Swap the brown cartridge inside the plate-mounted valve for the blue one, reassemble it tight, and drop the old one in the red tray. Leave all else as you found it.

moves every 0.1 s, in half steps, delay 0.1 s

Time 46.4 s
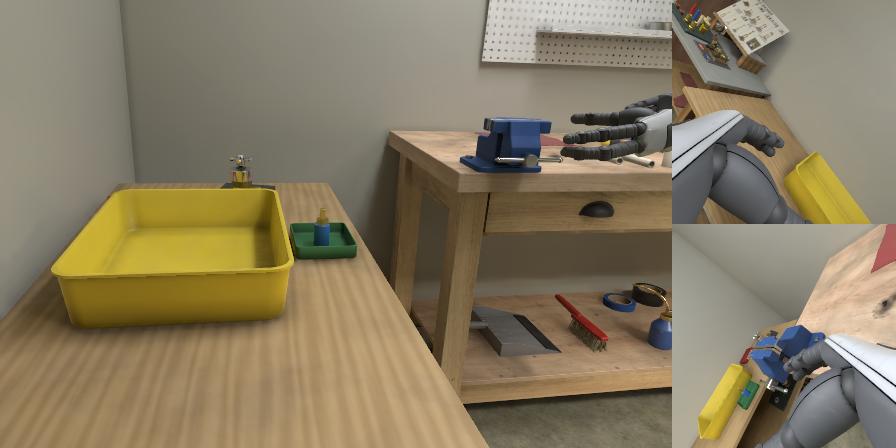C518 R681526540425507434438529573096t515488623i521606624m504606625e782535504 L589527436412510546543482588096t515512623i521394624m504394625e662545374

hold
B500500502
B501501507
B502502515
B503502523
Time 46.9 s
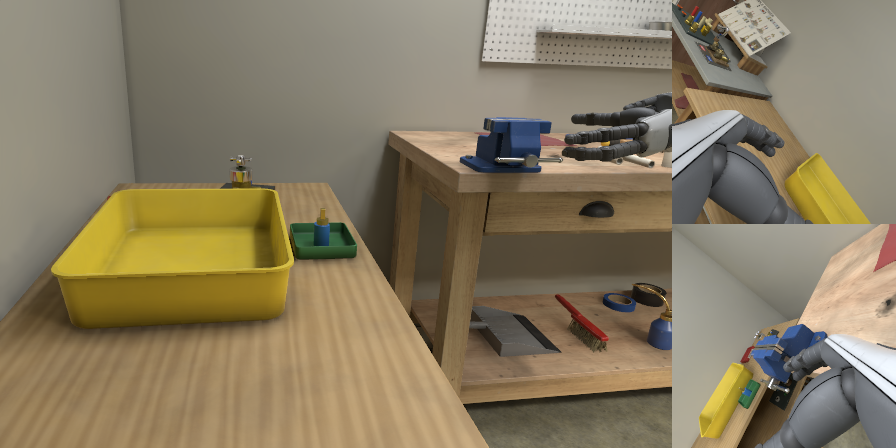C518 R679526540426507433437529572096t515488623i521606624m504606625e781535505 L589527434411510544542482589096t515512623i521394624m504394625e662545373

B504503530
B505504537
B506504544
B506505550
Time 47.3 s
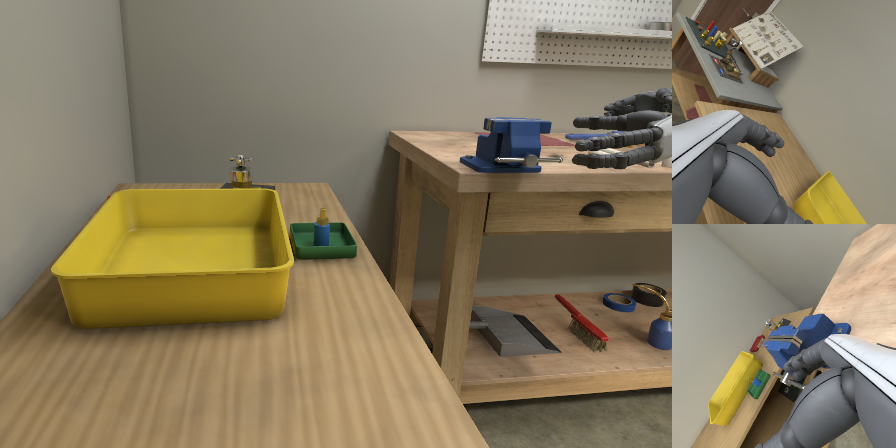C518 R665526535433507426430529566096t515488623i521606624m504606625e771535510 L586527422407510535533482593096t515512623i521394624m504394625e665545369

B507505556
B508506561
B508507566
B508507570
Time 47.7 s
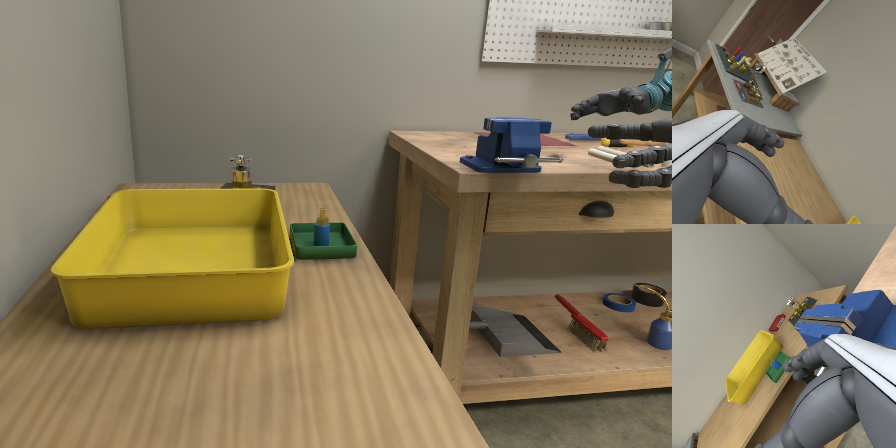C518 R641526524447507415420529552096t515488623i521606624m504606625e752535518 L584527399402510518516482597096t515512623i521394624m504394625e670545361

B509507574
B510508577
B510509580
B510509581
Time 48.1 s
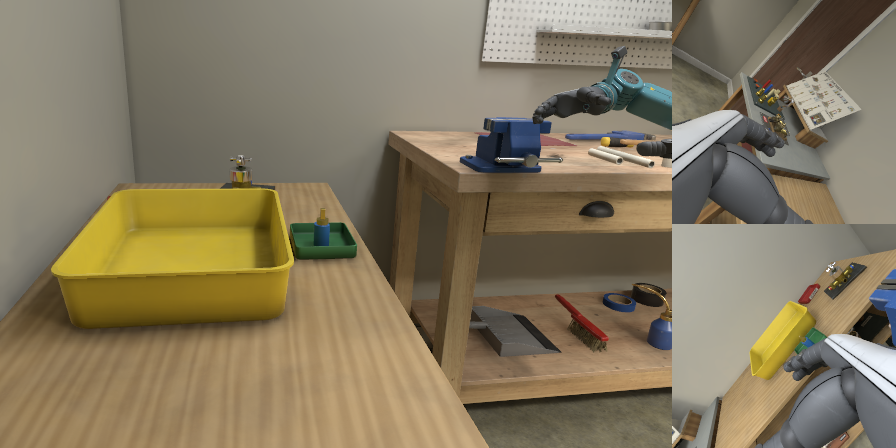C518 R615526504468507405410529532096t515488623i521606624m504606625e724535523 L588527368401510495494482598096t515512623i521394624m504394625e680544352

B510508582
B510508582
B510508582
B510508580
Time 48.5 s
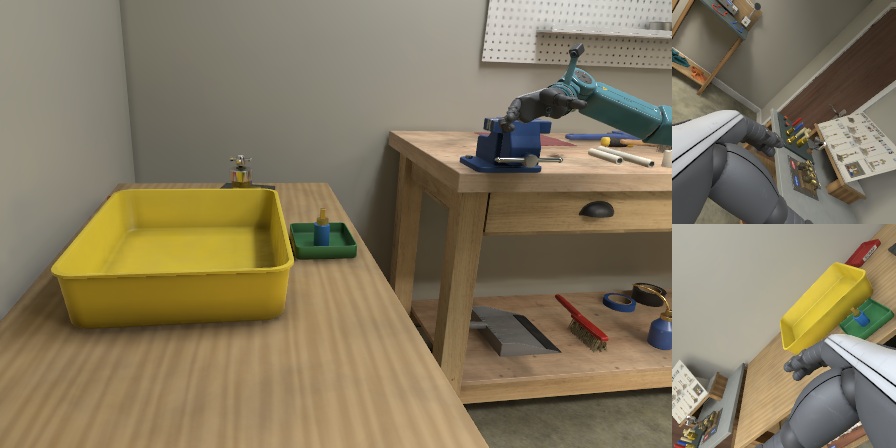C518 R592526475493507400405529508096t515488623i521606624m504606625e693535522 L600527337405510471469482593096t515512623i521394624m504394625e694544344

B510508579
B509508576
B509508573
B509507569
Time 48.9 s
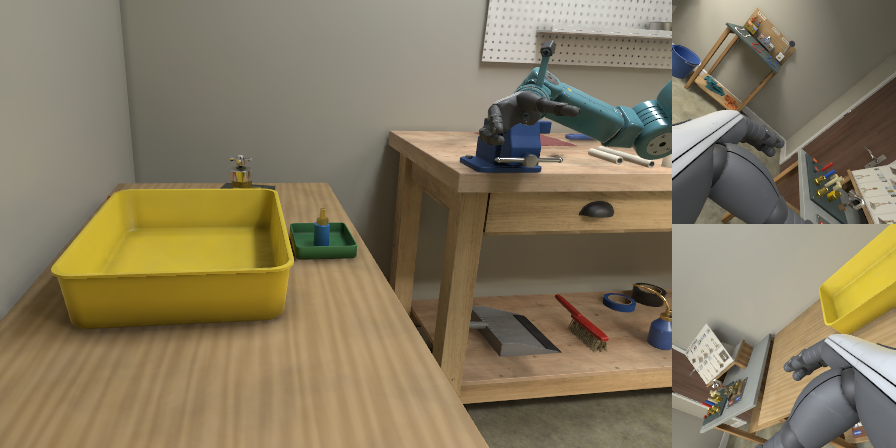C518 R576526440520507402406529483096t515488623i521606624m504606625e657535509 L621527309416510446445482582096t515512623i521394624m504394625e711544341

B508506565
B507506560
B507506554
B506505548
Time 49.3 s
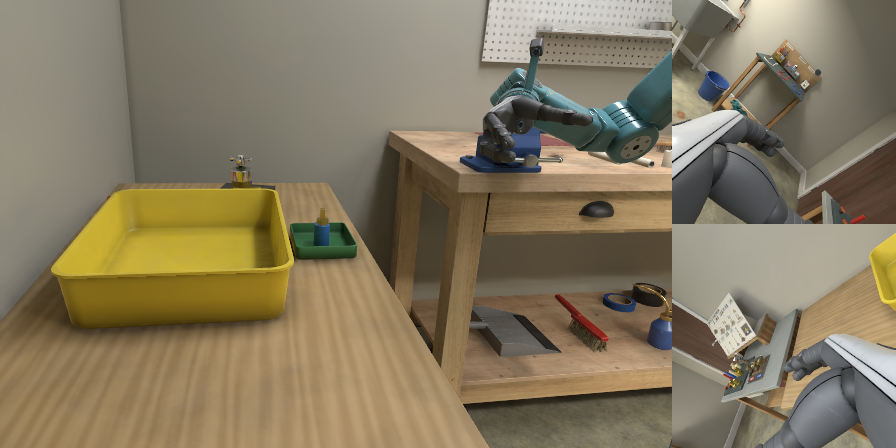C518 R571526413538507408411529466096t515488623i521606624m504606625e638535497 L639527293428510432431482570096t515512623i521394624m504394625e722544341

B505504542
B505503535
B504503528
B503502521
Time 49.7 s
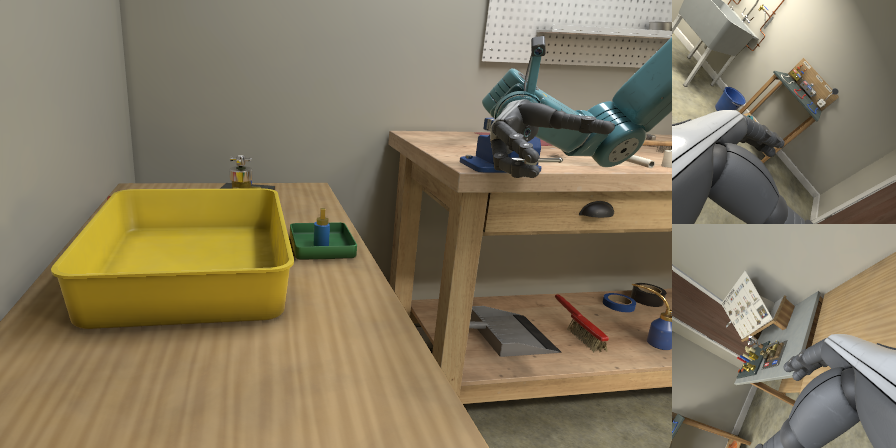C518 R570526398547507412415529457096t515488623i521606624m504606625e629535489 L651527286435510425424482563096t515512623i521394624m504394625e727545342

B502501514
hold
hold
hold
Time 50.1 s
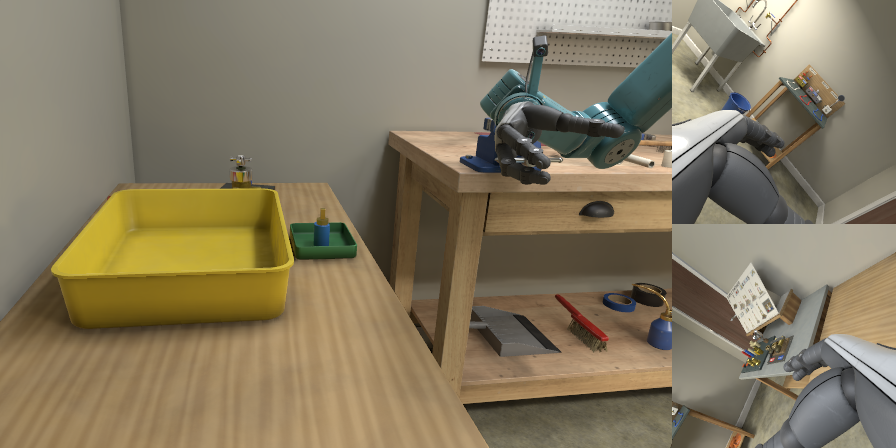C518 R570526393550507414416529454096t515488623i521606624m504606625e625535485 L654527283438510422422482560096t515512623i521394624m504394625e730545342

hold
hold
B501499500
B504495498
B510489496
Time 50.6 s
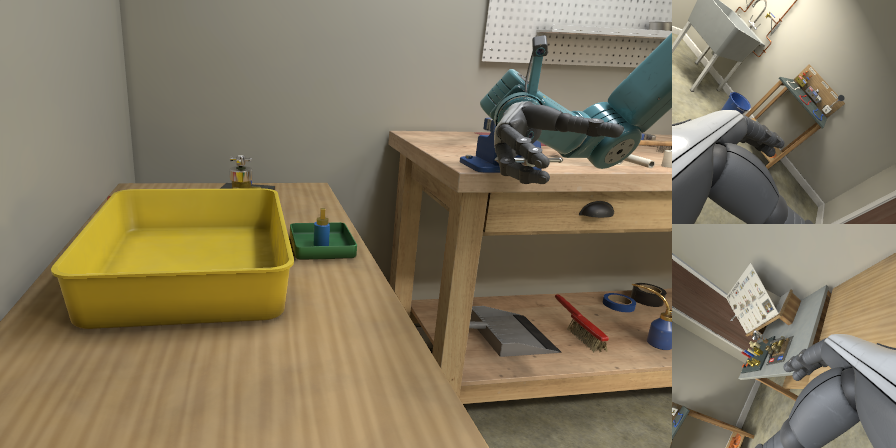C518 R570526394550507414416529454096t515488623i521606624m504606625e625535486 L653527284438510422422482560096t515512623i521394624m504394625e728545343

B516482493
B522475491
B527470488
B531465486
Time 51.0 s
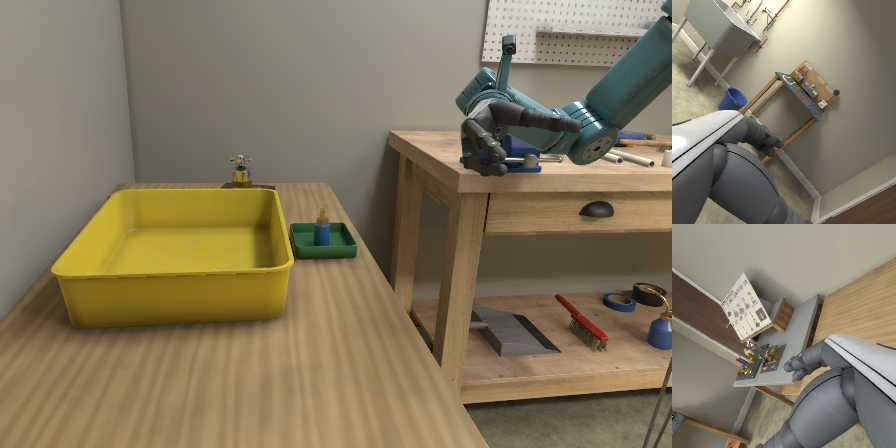C518 R559526401548507412415529456096t515488623i521606624m504606625e618536491 L640527289436510424424482562096t515512623i521394624m504394625e719545346

B535460485
B538455483
B541452482
B543450481
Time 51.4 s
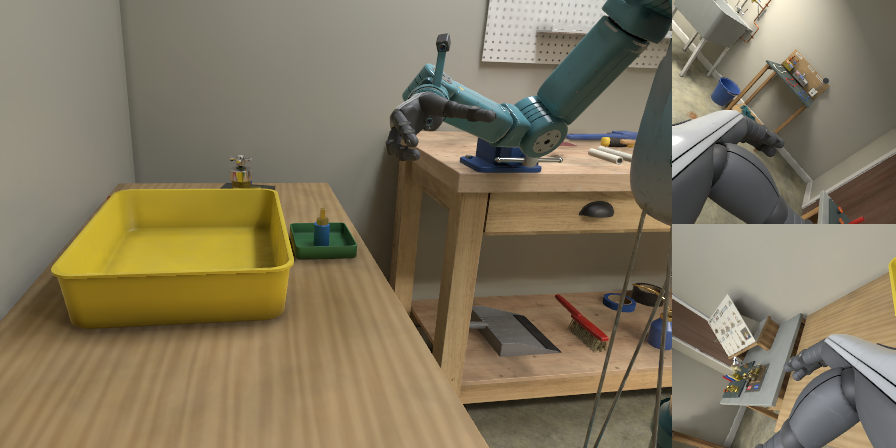C518 R537526419543507410413529460096t515488623i521606624m504606625e601535504 L612527303432510427427482566096t515512623i521394624m504394625e695545355

B544449481
B545448480
B545449480
B544450480
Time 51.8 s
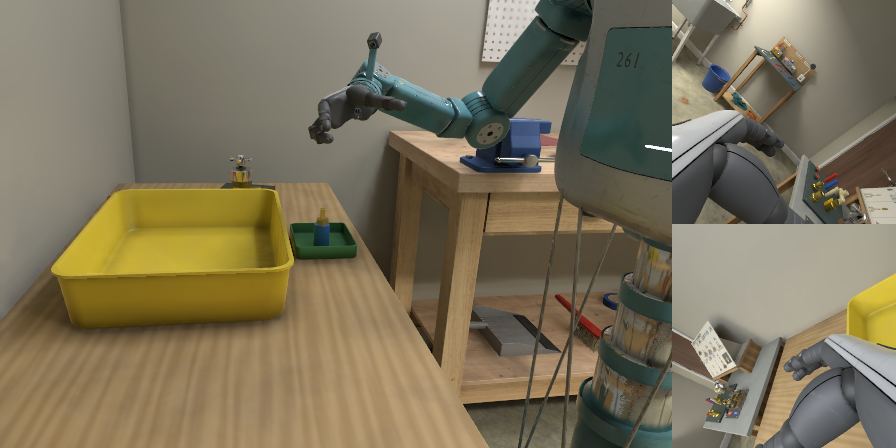C518 R510526441538507408411529466096t515488623i521606624m504606625e580535523 L579527321428510431431482570096t515512623i521394624m504394625e665545368

B542451481
B539454483
B536458484
B533462486
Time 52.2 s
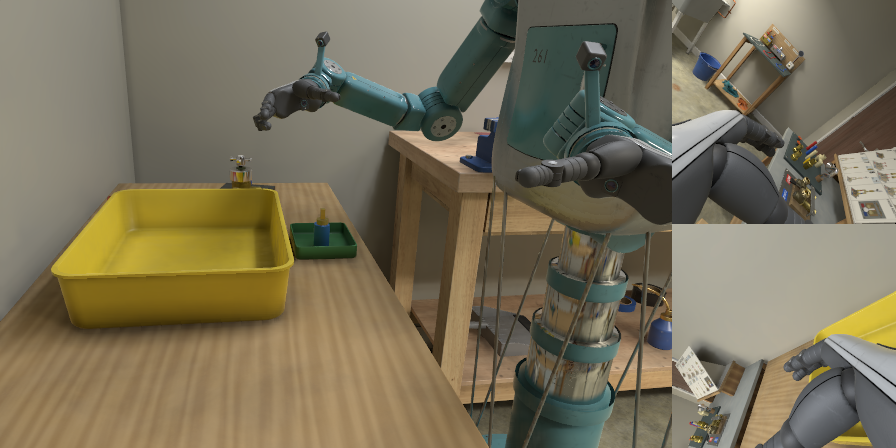C518 R487526464533507406409529471096t515488623i521606624m504606625e560535542 L548527340424510435435482574096t515512623i521394624m504394625e636545382

B529467487
B524473489
B519479492
B513485495
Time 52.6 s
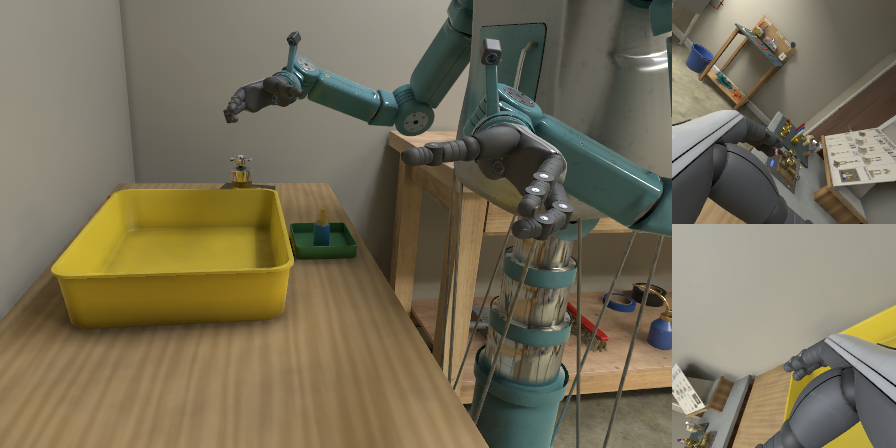C518 R472526480529507405408529474096t515488623i521606624m504606625e548535556 L529527354422510438438482576096t515512623i521394624m504394625e617545393

B507492497
hold
hold
hold
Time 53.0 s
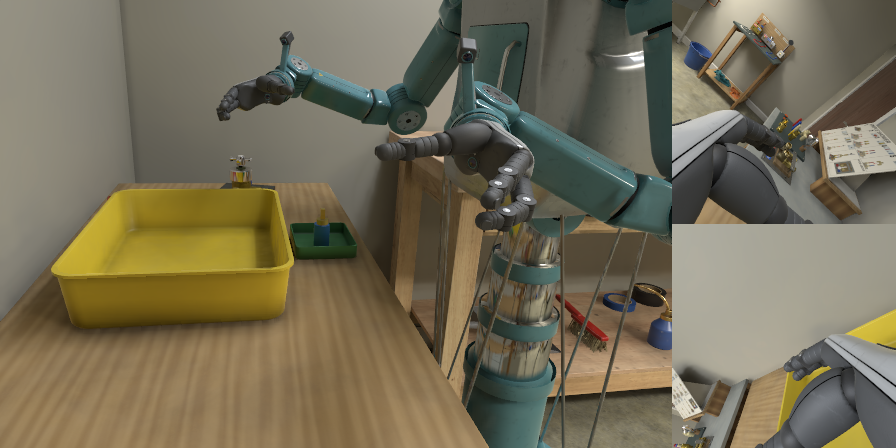C518 R469526483528507404408529475096t515488623i521606624m504606625e544535560 L525527357422510439438482576096t515512623i521394624m504394625e612545396

hold
hold
hold
hold
hold
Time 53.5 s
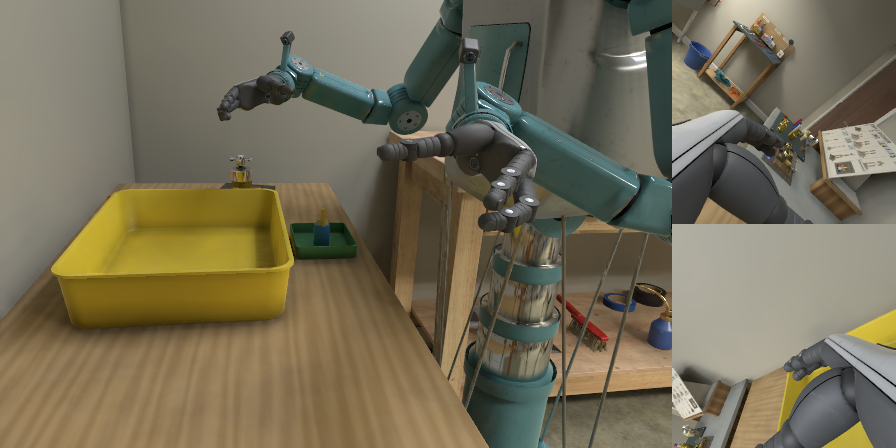C518 R469526483528507404408529475096t515488623i521606624m504606625e544536559 L525527356421510439438482576096t515512623i521394624m504394625e612545396

Ri498500500m500487500
Ri496500500m500461491
Ri495500500m501444468
Rm502454454
Ri498500500m502477460
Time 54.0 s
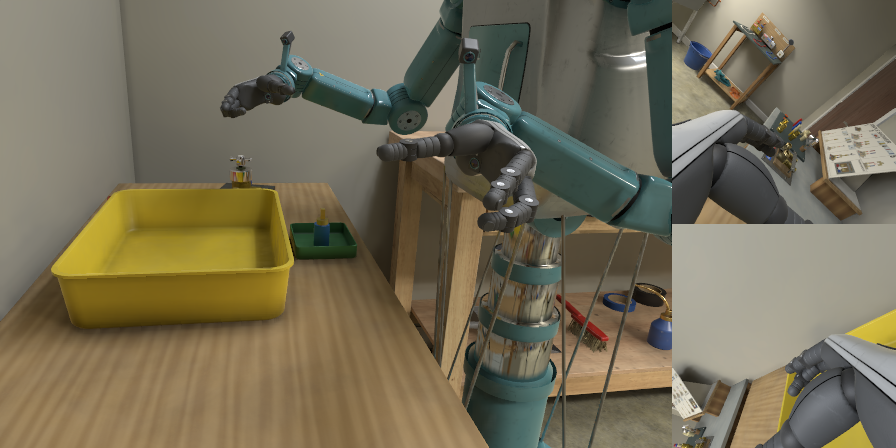C518 R469526483528507404408529475083t515488623i518606624m504566615e544535560 L525527356421510439438482576096t515512623i521394624m504394625e612545396

hold
hold
hold
Rm500500499
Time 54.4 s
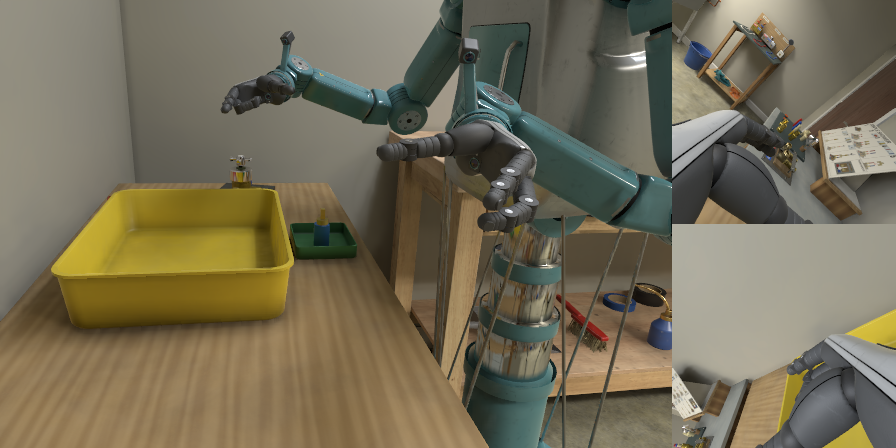C518 R469526483528507404408529475072t515488623i516605624m506544575e544535560 L525527356421510439438482576096t515512623i521394624m504394625e612545396

R499498502499502497500
R498496503496504492500
R496492507490506486500
R491490511485508480500e504498508
R488488514479510474500e506496513
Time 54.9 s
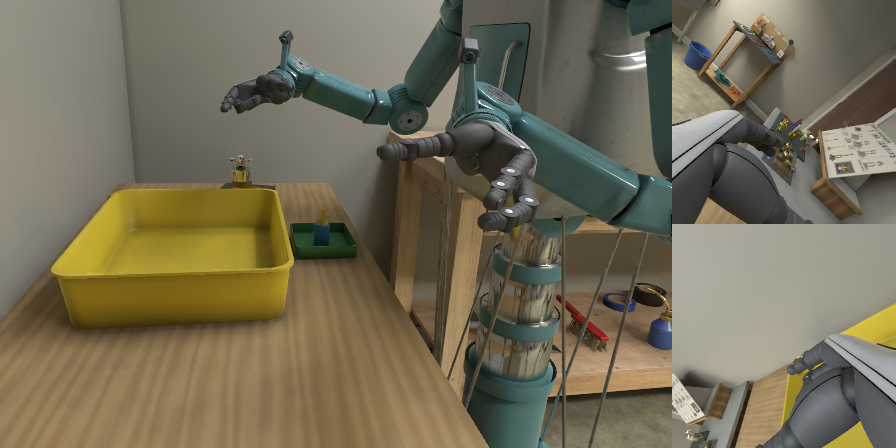C518 R469525483526502404409533476072t515488623i516605624m506544574e545536560 L525527356421510439438482576096t515512623i521394624m504394625e612545396

R487484520476512467500e507496514
R483482525471514461500e510496514
R478480529467516456500e512494515
R474480535461518450500e512494518
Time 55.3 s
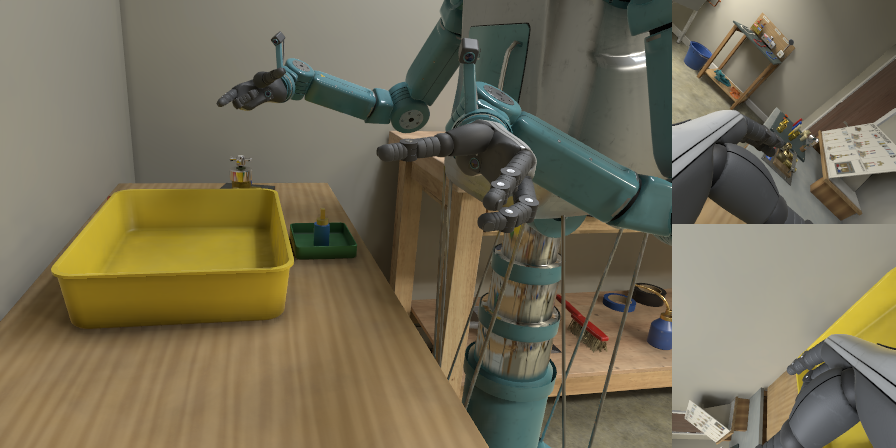C518 R465521487516480403416549476072t515488623i516605624m506544574e546535563 L525527356421510439438482576096t515512623i521394624m504394625e612545396

R471480543457520445500e514494519
R468484551452520439500e514494522
R465486559447520436500e514492522
R461492565441520429500e516490523
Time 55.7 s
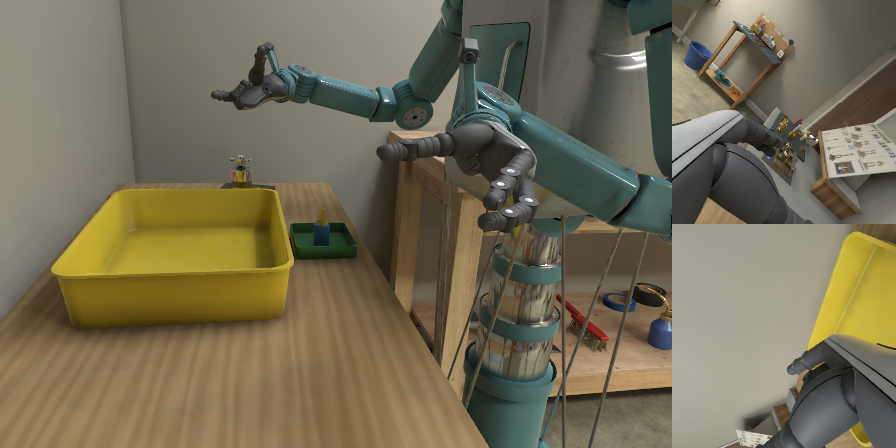C518 R458515497488450414437571468072t515488623i516605624m506544574e549533567 L525527356421510439438482576096t515512623i521394624m504394625e612544396

R460496574438520427500e515488524
R460504581432522426500e517488526
R460512584426522424500e517486526
R464522586421522423500
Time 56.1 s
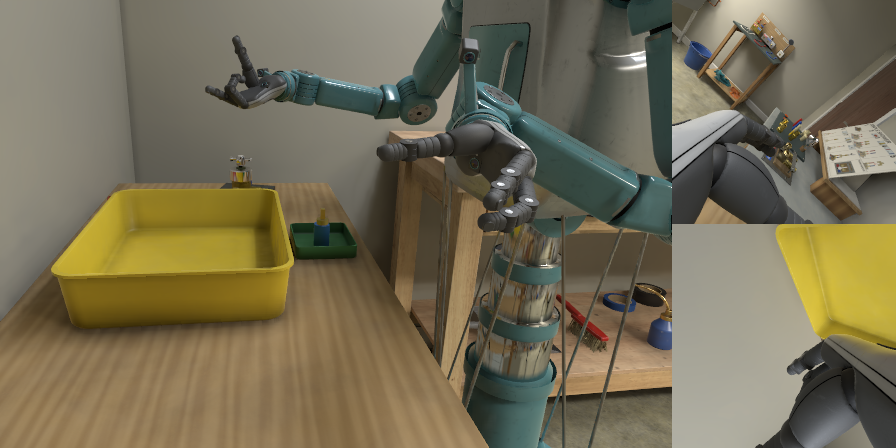C518 R448514514446435446470574440072t515488623i516605624m506544574e552531572 L525527356421510439438482576096t515512623i521394624m504394625e612545396

R469528590419522424500
R472534592413522425500
R478542591410524425500
R484548588408524429500
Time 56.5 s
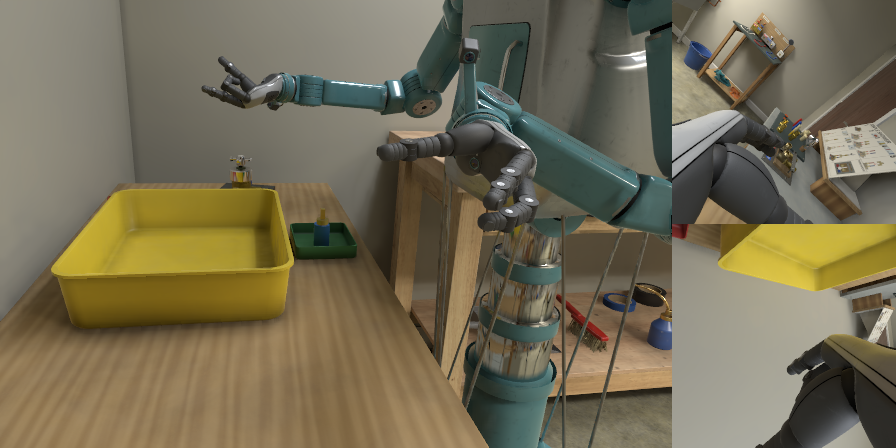C518 R440520534409458492490537408072t515488623i516605624m506544574e556527578 L525527356421510439438482576096t515512623i521394624m504394625e612544396

R492550584405526434500
R500550579402530437500
R506550574403532440500
R510550567402532444500
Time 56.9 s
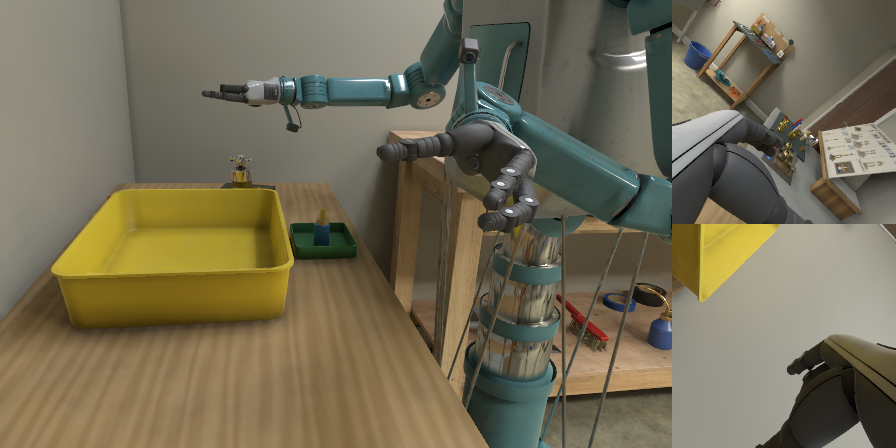C518 R437533554403513522476477406072t515488623i516605624m506544574e559522583 L525527356421510439438482576096t515512623i521394624m504394625e612544396

R512548561405536448500
R514544558407538452500e508478520
R518540553410540459500e507474522
R518536548414542464500
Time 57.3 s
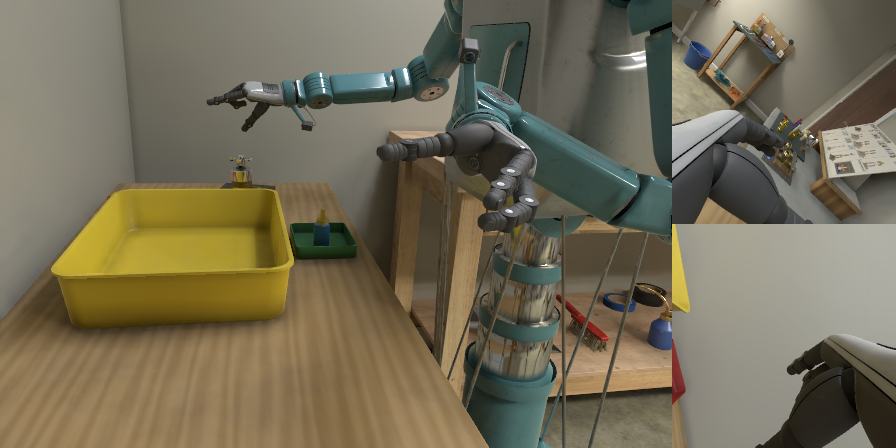C518 R441545567424563516439440448072t515488623i516605624m506544574e561518587 L525527356421510439438482576096t515512623i521394624m504394625e612545396

R520532542419544467500
R520528538425544469500e506478516
R520526535430542472500e503474517
R518522534435542475500e503478514
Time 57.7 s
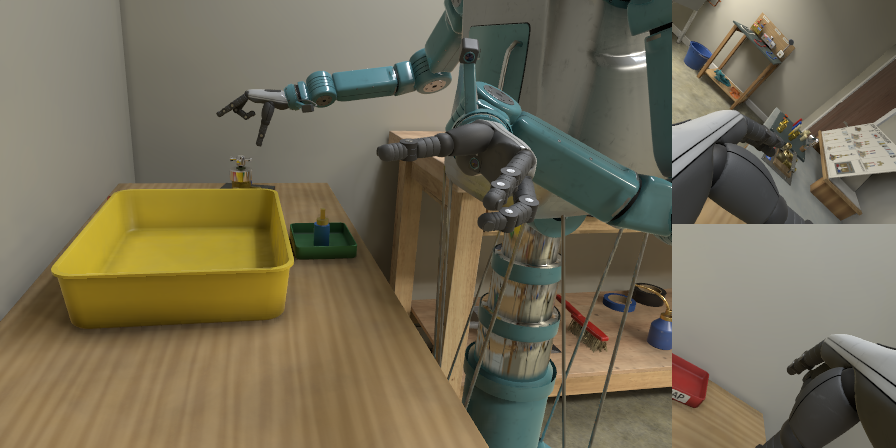C518 R446553575444583492417445508072t515488623i516605624m506544574e563514591 L525527356421510439438482576096t515512623i521394624m504394625e612545396

R518520531442540478500e502482511
R517518528450538481500e503484509
R515514524455536484500e502486508
R514512519463532487500e500488507
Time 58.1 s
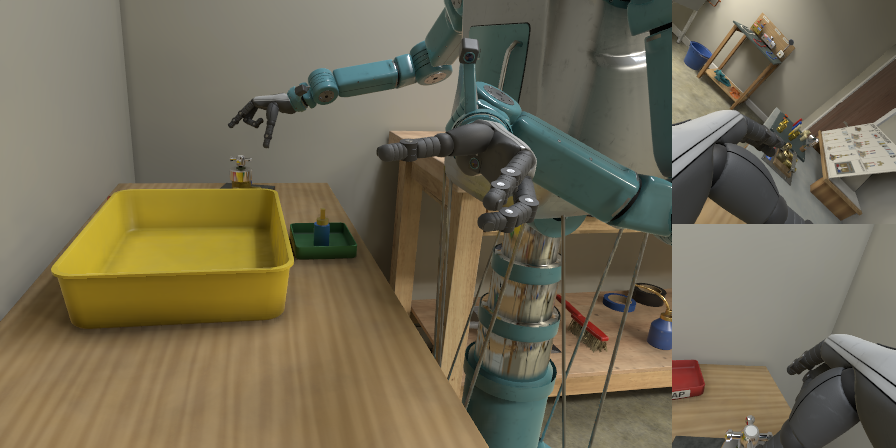C518 R450558581452583470419472552072t515488623i516605624m506544574e563509593 L525527356421510439438482576096t515512623i521394624m504394625e612544396

R513510516469528489500e501490506
R510508514475522491500e499490504
R507506512480518494500e499492504
R504506508486512496500
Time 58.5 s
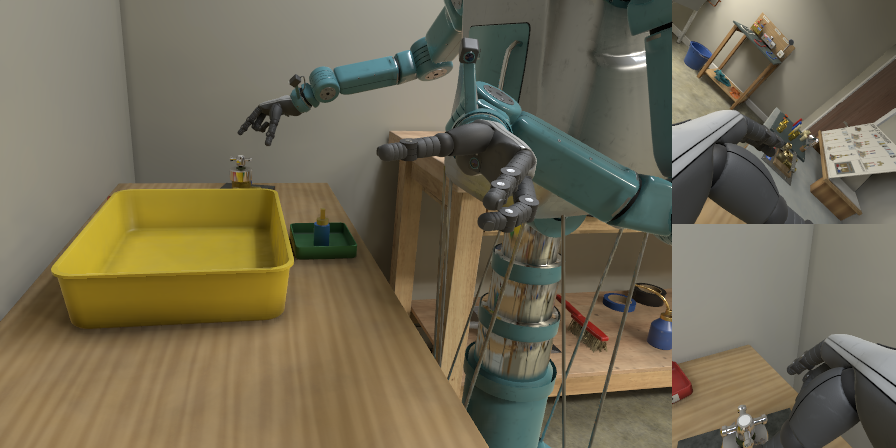C518 R453560585452578461431494572072t515488623i516605624m506544574e563507595 L525527356421510439438482576096t515512623i521394624m504394625e612544396

R502502504492508497500
R502500501
hold
hold
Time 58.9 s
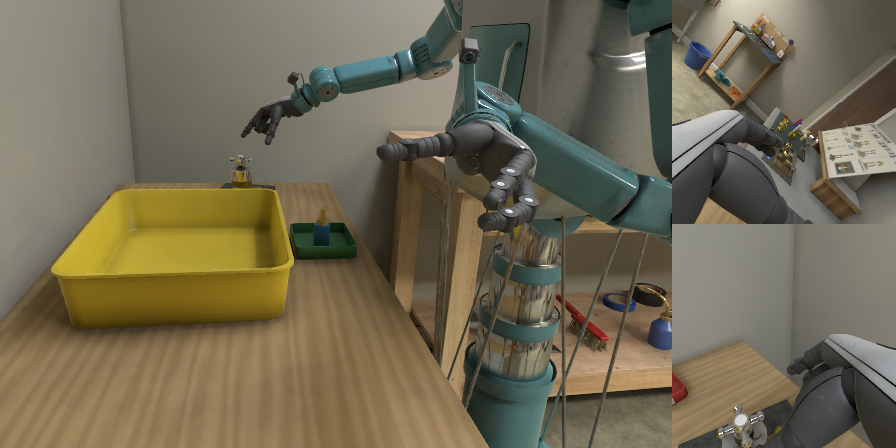C518 R453560586451576458436500577072t515488623i516605624m506544574e563506595 L525527356421510439438482576096t515512623i521394624m504394625e612545396

hold
R500500500
L500504500e502504508
L500510500e502510516
R500498500e500500507 L500514500e502516518
Re500502507 L500518500e501518517
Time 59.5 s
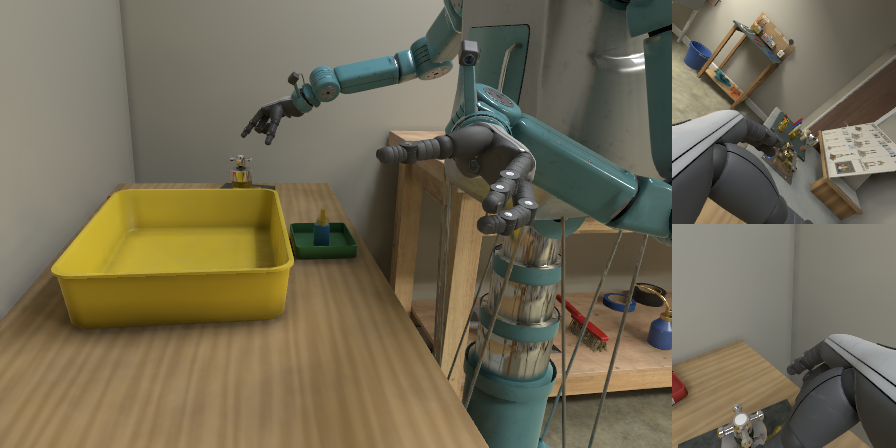C518 R453560586451576458436500577072t515488623i516605624m506544574e563507595 L525528356421510439438482576096t515512623i521394624m504394625e612546398

Re500504507 L500520500e502522516
Re502506508 L500524500e502526516
Re501508510 L500528500e502530516
Re502510508 L500532500e500532514
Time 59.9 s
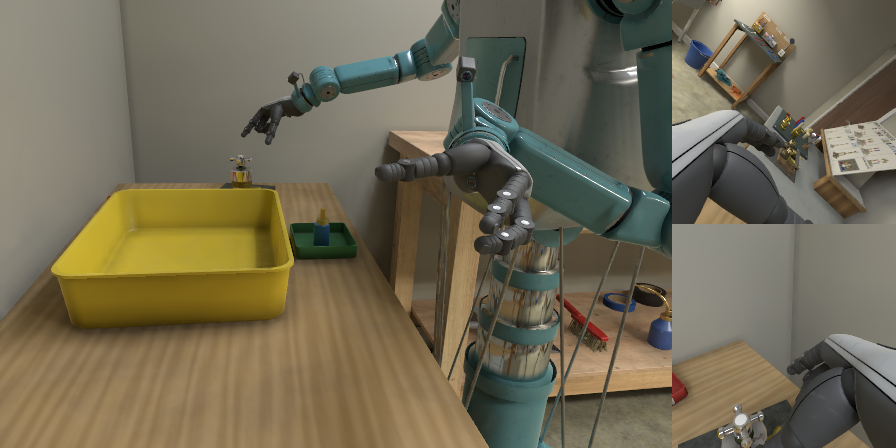C518 R453560586451577459436500577072t515488623i516605624m506544574e564508597 L525532356421510439438482576096t515512623i521394624m504394625e613550401

Re502512508 L500536500e501534513
R500498500e503516507 L500538500e501536513
Re503520507 L500540500e501538513
Re504526505 L500542500e501540513
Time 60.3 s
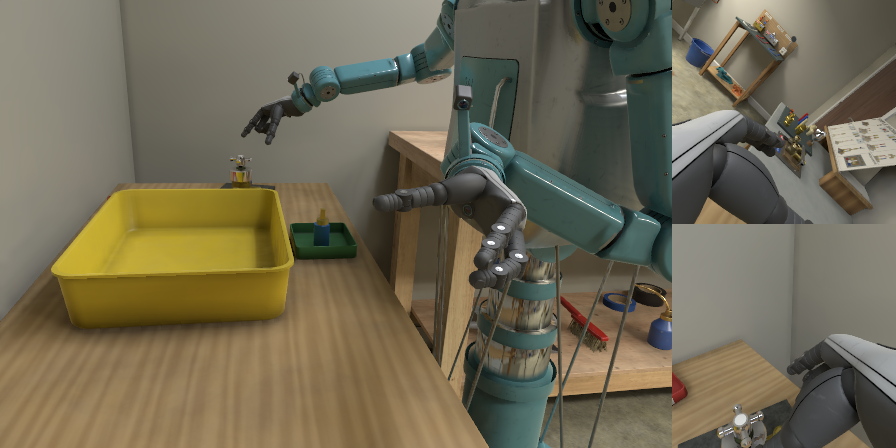C518 R453560586451576459436500577072t515488623i516605624m506544574e564512599 L525541356421510439438482576096t515512623i521394624m504394625e613559405

Re505530503 L500544500e501540513
Re504534501 L500544500e501540513
Re504538501 L500546500e502538511
Re503538499 L500546500e502538511
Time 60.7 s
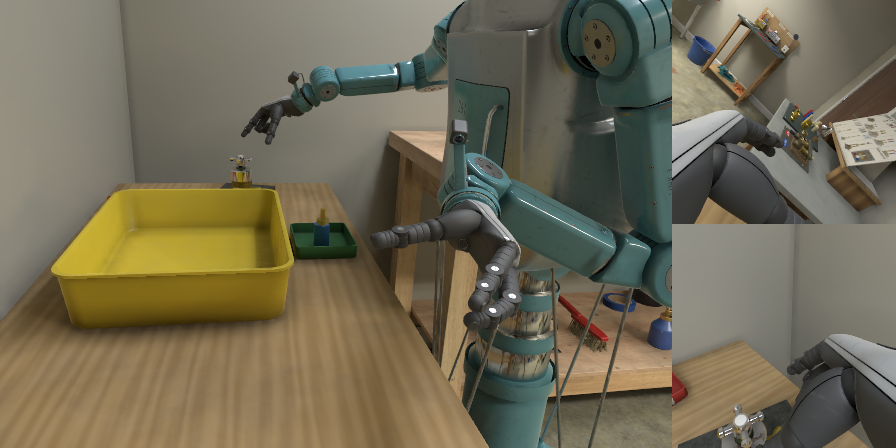C518 R453560586451577459436500577072t515488623i516605624m506544574e565517599 L525549356421510439438482576096t515512623i521394624m504394625e613566407

Re503540499 L500546500e502538511
Re501540498 L500546500e501538510
Re499542497 L500544500e501538510
Re499542497 L500542500e501538510
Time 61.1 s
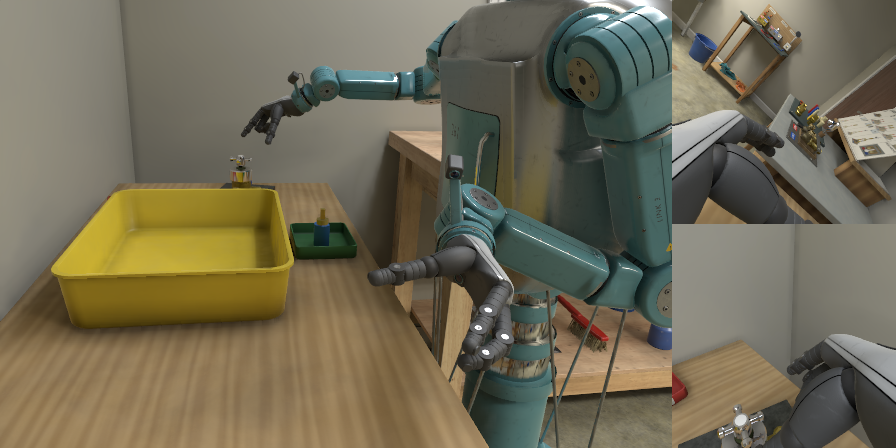C518 R453560586451577459436500577072t515488623i516605624m506544574e565525599 L525559356421510439438482576096t515512623i521394624m504394625e614574409

Re498542496 L500540500e501536510
Re497540498 L500538500e500534514
Re495538497 L498538499e498534525
R500502500e495534497 L497538501499500497500e496532528
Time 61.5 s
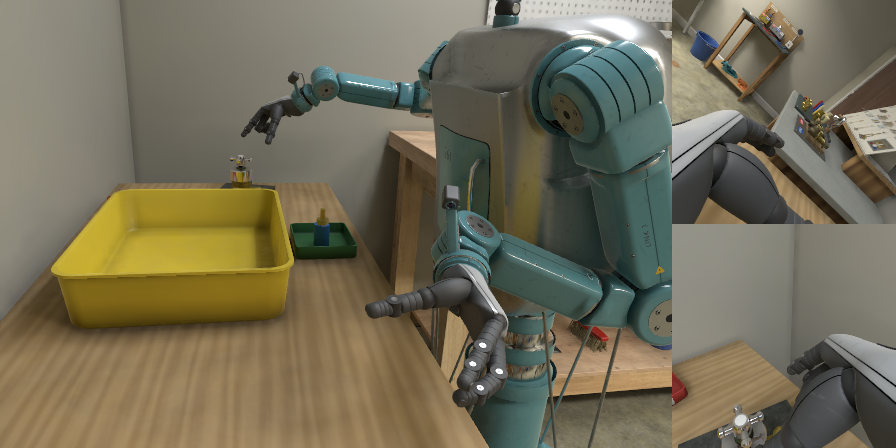C518 R453560586451576459436500577072t515488623i516605624m506544574e565534598 L525568356421510439438482577096t515512623i521394624m504394625e614582411

Re494530498 L497536501e496526517
Re494524498 L498532499499500497500e497522505
Re496520499 L497528498e498518499
L496524499501500498500e497514498
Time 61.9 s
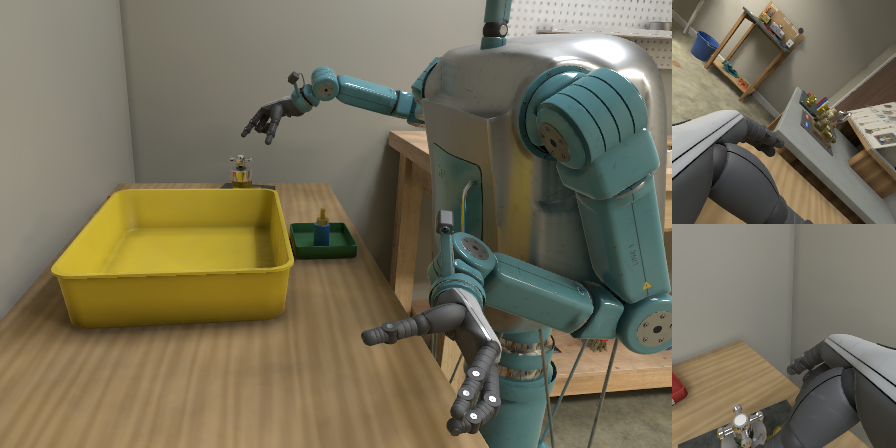C518 R453560586451576459436500577072t515488623i516605624m506544574e564540598 L525576356422511439438483577096t515512623i521394624m504394625e613588415

R500502500 L497518501501500498500e498510499
R500504500 L500514500e498508499
L500508500
hold
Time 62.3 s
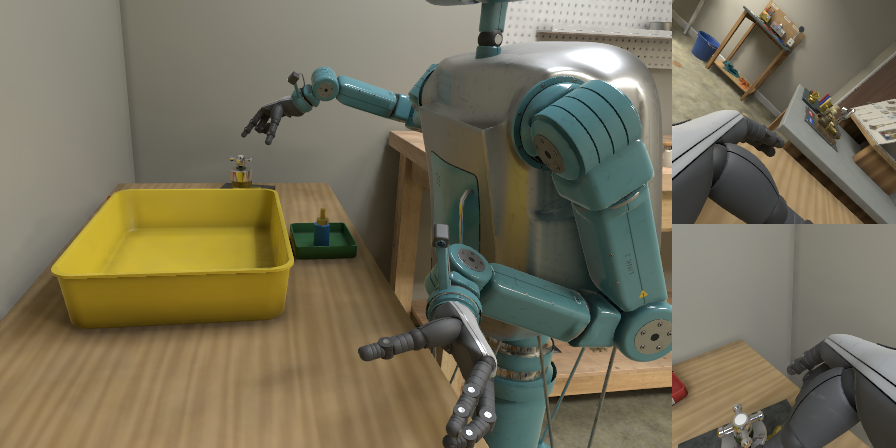C518 R454560586451576459436500577072t515488623i516605624m506544574e563543598 L524580356422513439438483576096t515512623i521394624m504394625e613590415

hold
hold
R486516486t500501500i500499500
R471530471t500506502i500494502
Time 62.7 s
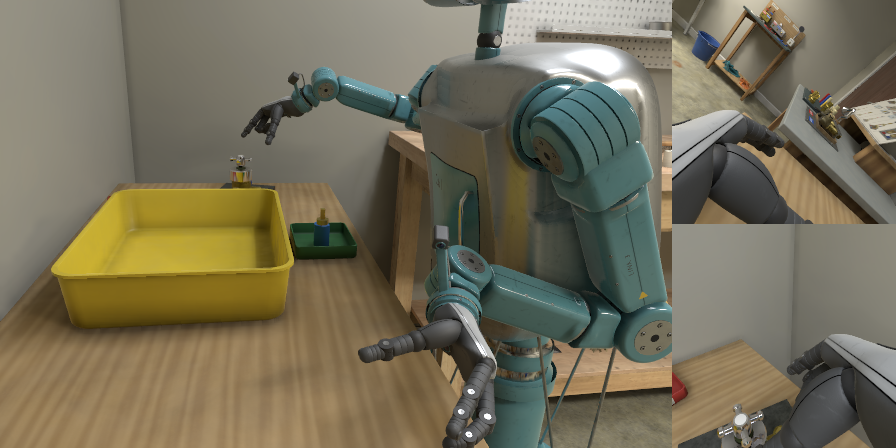C518 R453560586451576459436500577072t515488623i516605624m506544574e563543598 L524580356422513439438483576096t515512623i521394624m504394625e613590415

R463542466t500512501i500489501
R465548467t500515501i500485501
R478544478i500488500
R491534492t500510500i500490500
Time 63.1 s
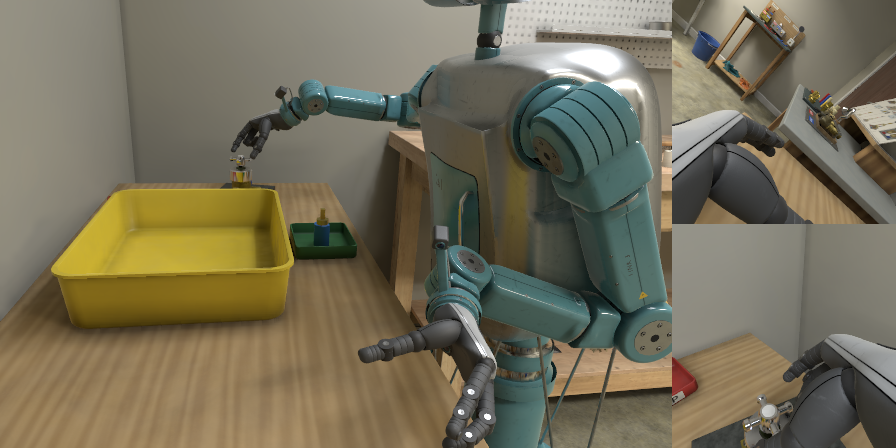C518 R446569579451577459436500577051t515501625i516591626m506544574e557541599 L524580356422513439438483576096t515512623i521394624m504394625e613590415

R498518499t500512500i500488500
Rt500512500i500489500
Rt500510500i500495500
Rt500502500i500495500
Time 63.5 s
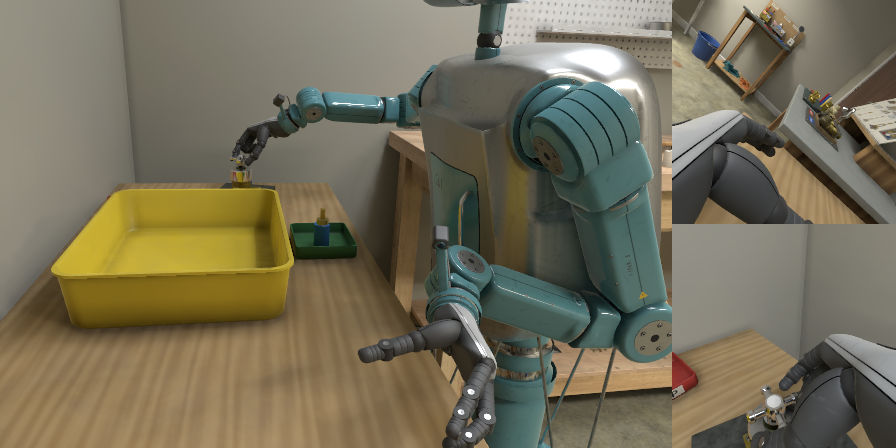C518 R446573578451576458436500577031t515514625i516578626m506544574e556541599 L524580356422513439438483576096t515512623i521394624m504394625e613590415

Rt500502500
Rt500498500i500499500
Rt500506499i500494499m500500499
Rt500503500i499496500m499500500
Rt500505500i500495500m500500501
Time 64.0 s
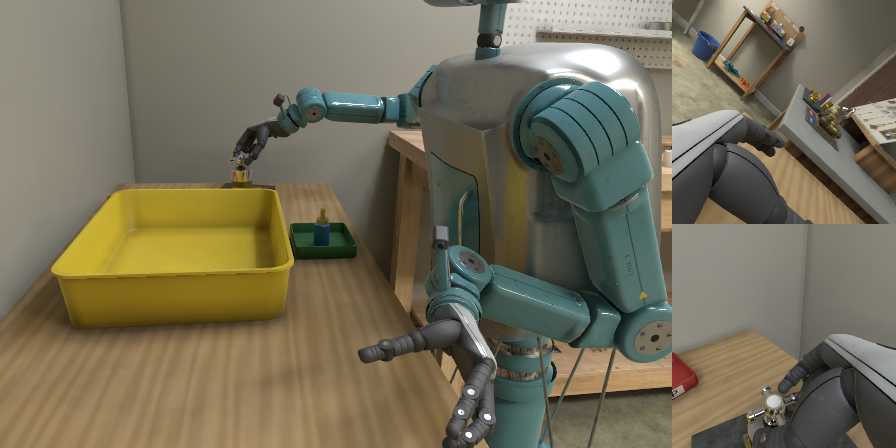C518 R446573578451576458436500577027t515517625i516574625m506544574e556541599 L524580356422513439438483576096t515512623i521394624m504394625e613590415

Rt500504500i500496500m500500501
Rt500505500i500495500
Rt500505500i500495500
Rt500504500i500495500
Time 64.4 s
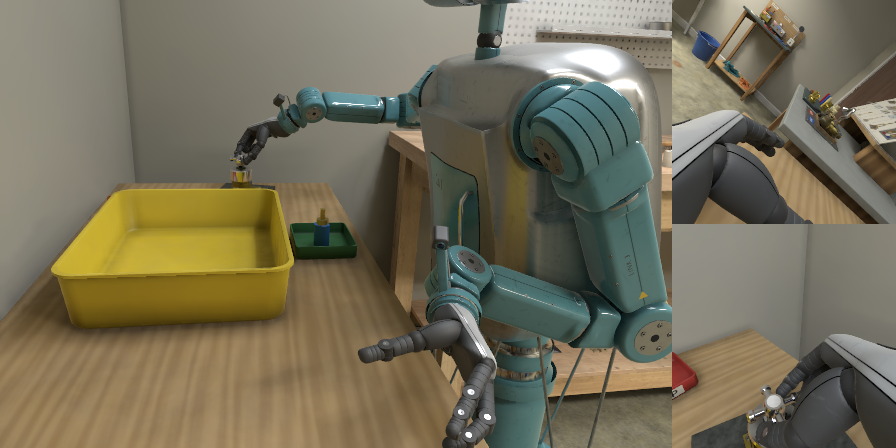C518 R446573578451576459436500577018t515523624i516568625m506543575e556541599 L524580356422513439438483576096t515512623i521394624m504394625e613590415

Rt500505500i500495500
Rt500505500i500495500
Rt499505500i500495500
Rt500503499i500496499m500500499
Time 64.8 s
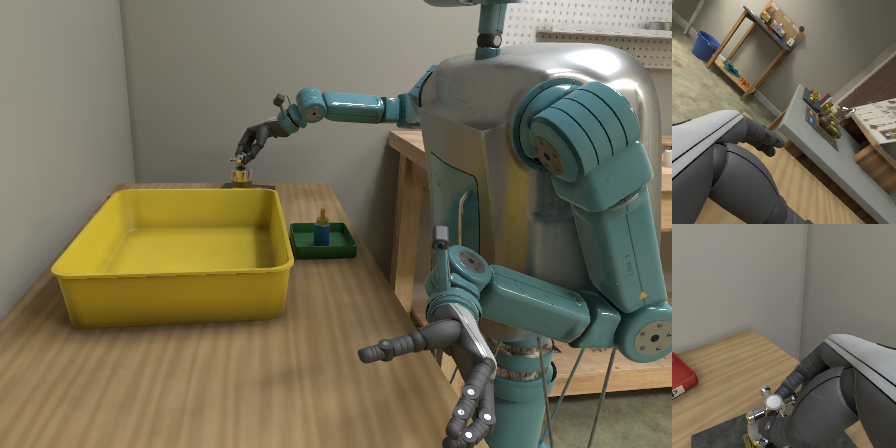C518 R446573578451576459436500577011t516528625i516563626m506544575e556541599 L524580356422513439438483576096t515512623i521394624m504394625e613590415

Rt500508498i501491497m500500497
Rt501514495i502485494
Rt501515495i503484494m500500497
Rt501516495i503484494m500500497
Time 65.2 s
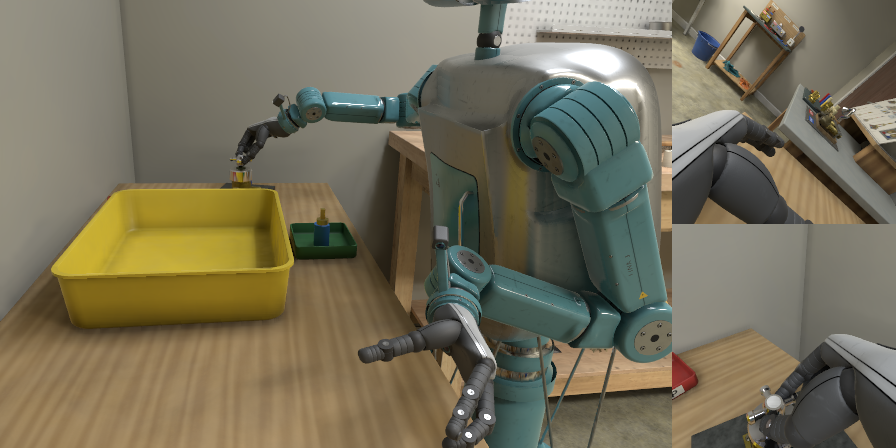C518 R445573578451576459436500577008t516529624i515562625m506544572e556541599 L524580356422513439438483576096t515512623i521394624m504394625e613590415

R501480498i503484495m500500497
R501456498t501511497i502488496m500500497
R501456484502498501500t501510498i501489497m500500497
R500476464502496501500t501507499i500492498m500500497
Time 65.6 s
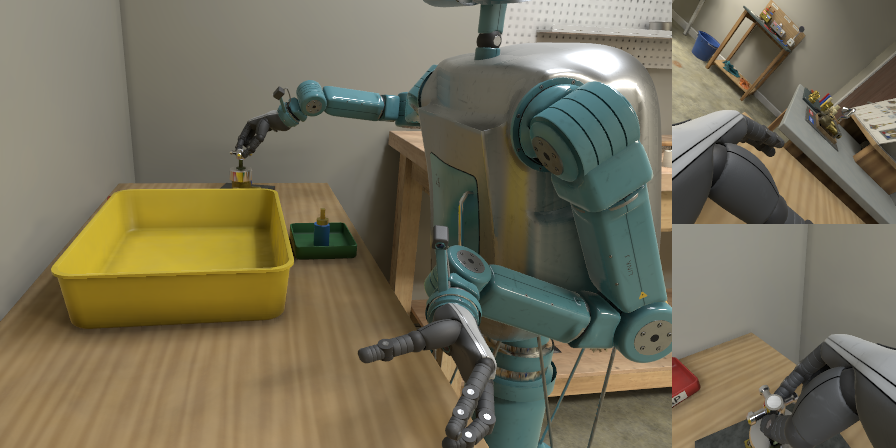C518 R446567578451576459436500577008t515529624i516562625m506544568e556541599 L524580356422513439438483576096t515512623i521394624m504394625e613590415

R500510440500494500500m500500497e483482503
R500542418498492499500t501510497i501490497m500500497
R500560406500490500500t501512497i502489497m500500497
R500564406500490500500t501513496i502487496m500501498
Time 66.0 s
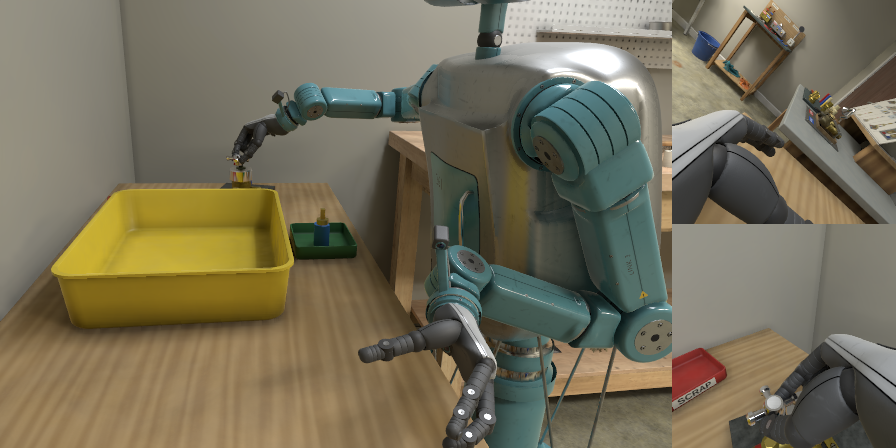C518 R446571564453577456432500573009t515529624i515562626m506544565e552537599 L524580356422513439438483576096t515512623i521394624m504394625e613590415

R499564408500492500500t501512497i502488496m500501498
R498564410500492500500t502513497i502487496
R501566423500494500500t502514496i503485495e397424474
R501566441498496499500t502516495i503484494e404448464
